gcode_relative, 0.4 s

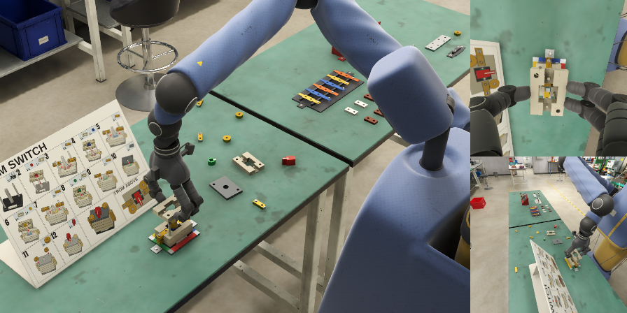R 602 197 101, 0 -1 -100, -100 -7 0, 51, tips 0 -38 164, 15 35 162, -15 35 162. Base. Camera -404 939 1236, 57 -54 -62, -69 -72 0

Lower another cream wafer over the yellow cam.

G91 G1 X0.0 Y0.4 Z-10.3 A0.0 B0.0 C0.0 S36.1
M100 (index) 0.0 1.1 0.9
M100 (middle) 0.0 1.1 0.9
